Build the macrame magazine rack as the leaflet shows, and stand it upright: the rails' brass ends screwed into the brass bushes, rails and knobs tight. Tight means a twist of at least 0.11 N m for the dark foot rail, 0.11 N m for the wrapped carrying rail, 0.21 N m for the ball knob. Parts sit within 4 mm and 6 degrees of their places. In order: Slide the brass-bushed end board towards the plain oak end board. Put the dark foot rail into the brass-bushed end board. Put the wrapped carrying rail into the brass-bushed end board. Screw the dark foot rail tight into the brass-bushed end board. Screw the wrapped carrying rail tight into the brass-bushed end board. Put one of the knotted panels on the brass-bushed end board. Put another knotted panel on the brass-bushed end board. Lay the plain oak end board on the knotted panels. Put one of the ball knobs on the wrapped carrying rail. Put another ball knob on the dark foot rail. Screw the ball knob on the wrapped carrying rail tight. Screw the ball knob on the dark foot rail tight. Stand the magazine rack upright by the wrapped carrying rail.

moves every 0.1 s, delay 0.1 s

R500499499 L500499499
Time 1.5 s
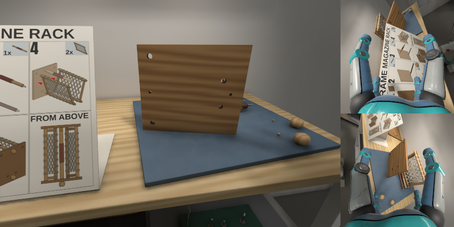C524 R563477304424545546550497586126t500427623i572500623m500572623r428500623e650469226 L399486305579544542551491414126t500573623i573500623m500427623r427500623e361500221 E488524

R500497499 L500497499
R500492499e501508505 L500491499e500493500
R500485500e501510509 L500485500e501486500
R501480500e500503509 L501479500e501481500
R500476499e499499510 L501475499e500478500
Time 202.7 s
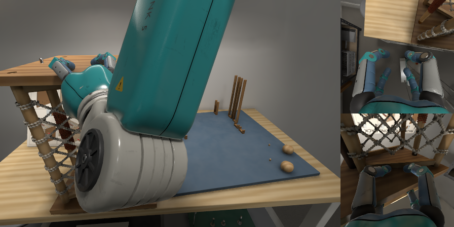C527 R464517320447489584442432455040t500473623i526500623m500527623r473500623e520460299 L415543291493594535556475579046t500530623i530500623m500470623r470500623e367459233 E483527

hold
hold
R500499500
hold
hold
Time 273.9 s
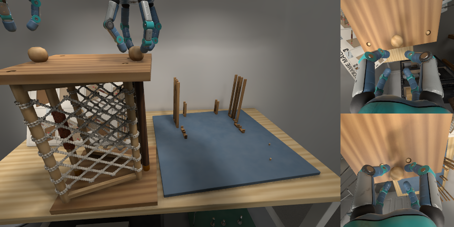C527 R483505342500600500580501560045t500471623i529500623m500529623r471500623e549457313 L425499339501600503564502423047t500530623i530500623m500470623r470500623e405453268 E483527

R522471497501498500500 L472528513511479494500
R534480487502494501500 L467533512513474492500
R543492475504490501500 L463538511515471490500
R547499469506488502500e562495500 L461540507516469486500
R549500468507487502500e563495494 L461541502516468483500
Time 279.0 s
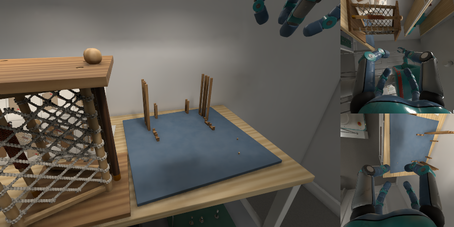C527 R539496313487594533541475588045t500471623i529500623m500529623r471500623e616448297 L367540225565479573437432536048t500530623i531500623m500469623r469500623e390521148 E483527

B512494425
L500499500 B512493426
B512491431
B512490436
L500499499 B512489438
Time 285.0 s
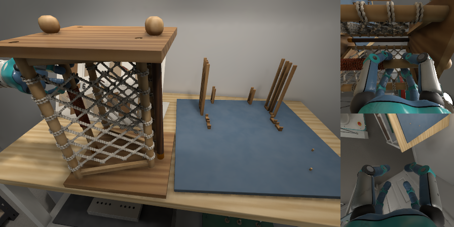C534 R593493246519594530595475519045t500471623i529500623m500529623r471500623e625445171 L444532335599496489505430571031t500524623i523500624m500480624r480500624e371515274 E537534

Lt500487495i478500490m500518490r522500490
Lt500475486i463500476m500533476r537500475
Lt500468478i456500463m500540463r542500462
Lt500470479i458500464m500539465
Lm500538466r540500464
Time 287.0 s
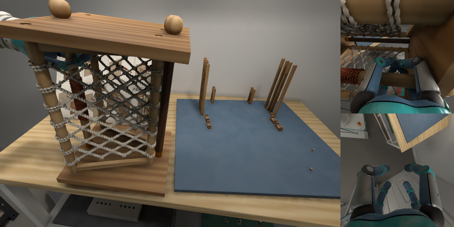C534 R593493246519594529595475519045t500471623i529500623m500529623r471500623e625445171 L460520333597521489523432570000t500506616i505500617m500494617r496500618e365500281 E537534

hold
Li473500472
Lt500484485m500529470r530500467
hold
Lt500488489i477500479m500525477r526500474
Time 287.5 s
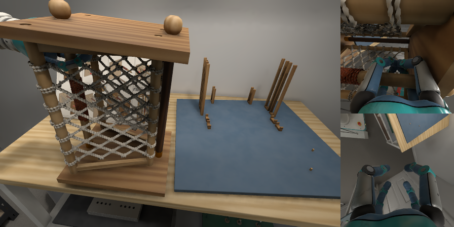C534 R593493246519594530595475519045t500471623i529500623m500529623r471500623e625445171 L459520333597520489522432570000t500506616i505500617m500494617r496500618e365500281 E537534

Lt500493493i484500486m500518484r520500482
Lt500499498i491500493m500511492r512500490
Lt500504501i500500499m500502498r504500497
Lt500510504i509500504m500493503r495500502
Lt500510504i509500504m500493503r494500503
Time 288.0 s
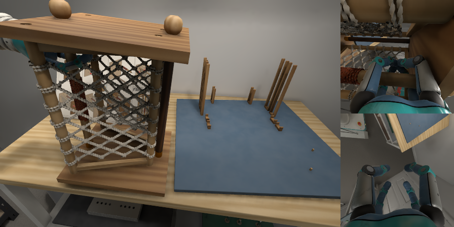C534 R593493246519594530595475519045t500471623i529500623m500529623r471500623e625445171 L460521333597520489522432570004t500509617i507500617m500492618r495500618e365500281 E537534

hold
Lt500493496i486500491m500515491r515500490
Lt500481486i469500474m500531474r530500472
Lt500478482i467500468m500533467r532500466
Lt500485489i476500479m500527476r526500475
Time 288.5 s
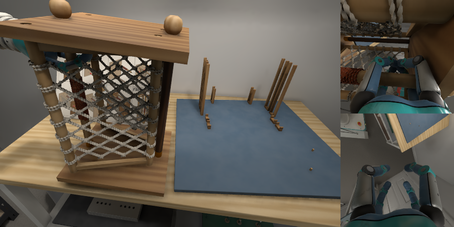C534 R593493246519594529595475519045t500471623i529500623m500529623r471500623e625445171 L460520333597520489522432570001t500507616i505500616m500493617r497500616e365500281 E537534

L500498498t500492494i482500487m500520485r519500485
Lt500497498i490500494m500512492r512500492
Lt500503501i498500499m500504498r504500498
Lt500509504i506500504m500495503r496500503
Lt500510504i509500505m500493504r493500504
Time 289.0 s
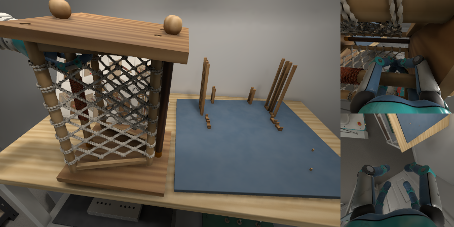C534 R593493246519594529595475519045t500471623i529500623m500529623r471500623e625445171 L460521333597520489522432570004t500509617i506500617m500492618r495500618e365500281 E537534

hold
Lt500493495i486500491m500515490r514500490
Lt500481486i469500474m500531473r530500473
Lt500478482i467500467m500533467r532500466
Lt500485489i475500477m500526476r526500475
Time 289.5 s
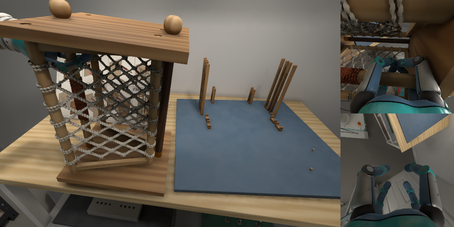C534 R593493246519594529595475519045t500471623i529500623m500529623r471500623e625445171 L460520333597520489522432570001t500507615i505500616m500493617r497500616e365500281 E537534

Lt500492494i482500486m500519484r519500484
Lt500498498i490500493m500512492r512500492
Lt500503502i498500499m500504498r504500498
Lt500509504i506500503m500495503r495500503
Lt500510504i509500504m500492504r493500504
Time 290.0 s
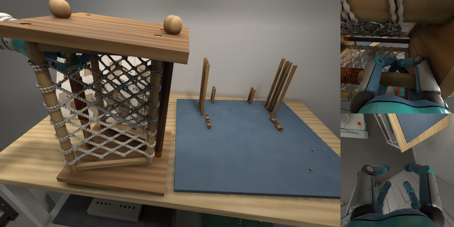C534 R593493246519594529595475519045t500471623i529500623m500529623r471500623e625445171 L460521333597520489522432570004t500509617i507500617m500492618r495500617e365500281 E537534

Lm500494503
Lt500496497i490500494m500512493r511500493
Lt500483488i472500478m500529477r528500476
Lt500477482i466500467m500535466r533500465
Lt500484488i474500476m500528474r527500473
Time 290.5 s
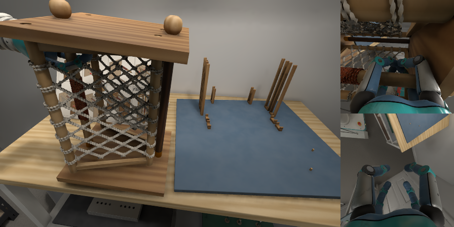C534 R593493246519594529595475519045t500471623i529500623m500529623r471500623e625445171 L460520333597520489522432570001t500507615i505500616m500493617r497500616e365500281 E537534

Lt500491494i481500485m500521483r521500483
Lt500496497i488500492m500514490r514500490
Lt500502501i496500498m500506497r506500497
Lt500508504i504500503m500497502r497500502
Lt500511505i509500505m500493504r493500504
Lt500509503
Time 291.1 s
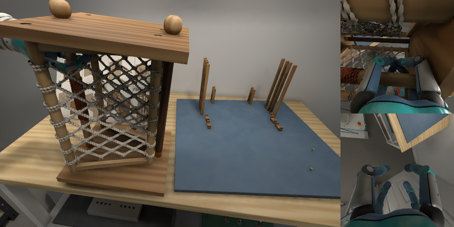C534 R593493246519594529595475519045t500471623i529500623m500529623r471500623e625445171 L460521333597520489522432570007t500511618i508500618m500490619r494500618e365500281 E537534

Lt500496497i491500494m500511493r510500493
Lt500482487i472500477m500528476r528500476
Lt500477481i466500466m500534466r533500465
Lt500483487i473500475m500529473r527500473
Lt500490493i480500484m500522483r521500482
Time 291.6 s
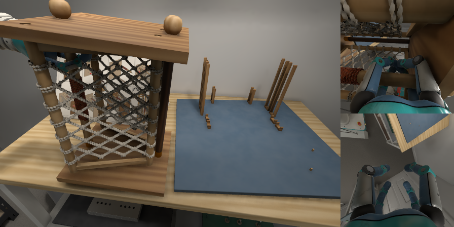C534 R593493246519594529595475519045t500471623i529500623m500529623r471500623e625445171 L460520333597520489522432570002t500508616i505500616m500493617r496500617e365500281 E537534

Lt500496497i488500491m500515490r514500490
Lt500501500i495500497m500507496r507500496
Lt500507503i504500502m500498501r498500501
Lt500511505i509500505m500493504r493500505
Lt500509504i508500504r493500504
Lt500498498i493500496m500508495r507500495
Lt500483489i474500480m500526479r526500478
Lt500476481i466500467m500534466r534500465
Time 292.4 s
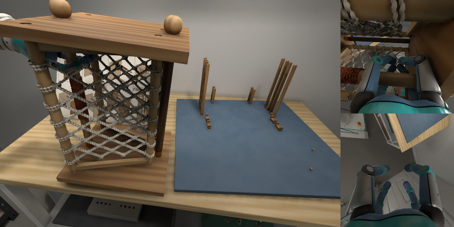C534 R593493246519594529595475519045t500471623i529500623m500529623r471500623e625445171 L460521333597520489522432570006t500511618i508500618m500491618r495500618e365500281 E537534

Lt500483487i473500475m500528473r527500473
Lt500490492i480500484m500521482r521500482
Lt500496496i488500491m500514490r514500490
Lt500501500i495500497m500506496r506500496
Lt500507503i504500502m500498502r498500502
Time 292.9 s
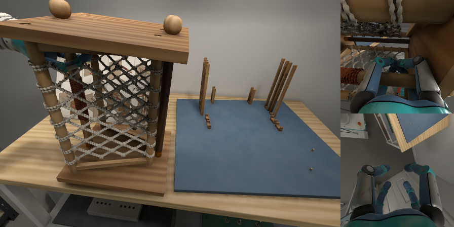C534 R593493246519594529595475519045t500471623i529500623m500529623r471500623e625445171 L460520333597520489522432570002t500508616i505500616m500493617r496500616e365500281 E537534

Lt500511505i509500505m500492505r492500505
Lm500493504r493500504
Lt500498498i493500496m500509495r508500495
Lt500483488i474500479m500528478r527500478
Lt500476481i466500467m500535465r534500465
